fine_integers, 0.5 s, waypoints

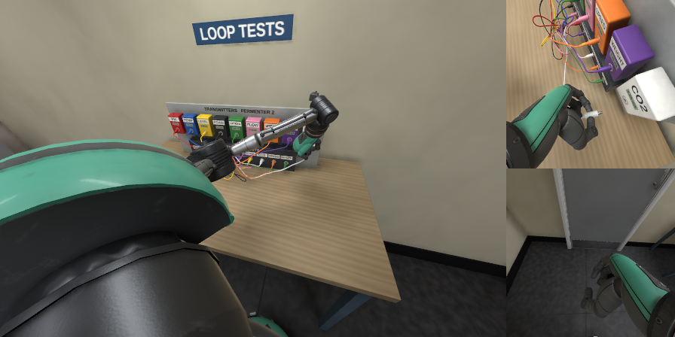R 421 -416 173, 37 27 -89, 26 -95 -18, 11, tips 18 29 107, 18 65 108, 7 44 74, -10 40 66, -22 39 59. L 586 372 177, 60 -13 -79, 52 -69 50, 1, tips 16 -35 106, 19 -56 109, 7 -45 62, -10 -43 56, -22 -42 51. Base. Head 52 37. Camera 87 68 560, 45 63 -64, 78 -62 -6
42090,-41580,17294,-28268,-3140,-5967,1060,1802,2874,10679,1751,6475,10800,667,4393,7369,-960,4043,6598,-2159,3931,5909,58621,37217,17662,24858,9976,7555,105,1635,-3462,10599,1925,-5624,10857,654,-4510,6240,-988,-4287,5595,-2216,-4241,5070,0,0,0,9013,6434

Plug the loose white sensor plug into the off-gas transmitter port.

42079,-41578,17299,-28268,-3140,-5968,1072,1844,2874,10678,1761,6434,10792,666,4383,7325,-961,4027,6575,-2139,3933,5912,61660,39685,16924,24390,12288,7959,0,1835,-4462,10198,2025,-4624,10257,657,-4433,6241,-997,-4299,5582,-2184,-4249,5074,0,1,0,8988,6434
